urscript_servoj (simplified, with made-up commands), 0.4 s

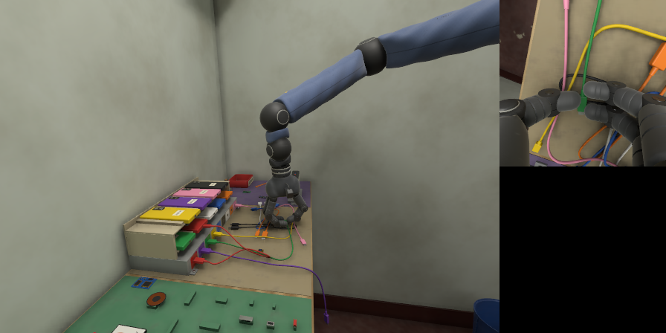R joints 88 31 -114 90 -71 -4 114, 784 -221 812, -3 -10 -99, 82 57 -8, 3, tips 0 -14 159, 15 10 160, -15 13 160. Torso joints 781. Base. Camera 495 499 1200, 49 -84 -23, -87 -49 -5
servoj([1.5346, 0.5472, -1.9863, 1.5729, -1.2396, -0.0638, 1.9895])
rq_move(250)
set_thumb([0.000, -0.014, 0.159])
set_index([0.015, 0.010, 0.160])
set_middle([-0.015, 0.013, 0.160])
set_torso([0.781])
set_base([0.000, 0.000, 0.0000])

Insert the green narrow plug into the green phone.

servoj([1.5717, 0.5525, -1.9769, 1.6059, -1.2792, -0.0544, 2.0130])
rq_move(255)
set_thumb([0.000, -0.003, 0.152])
set_index([0.015, 0.004, 0.156])
set_middle([-0.015, 0.003, 0.155])
set_torso([0.780])
set_base([0.000, 0.000, -0.0003])
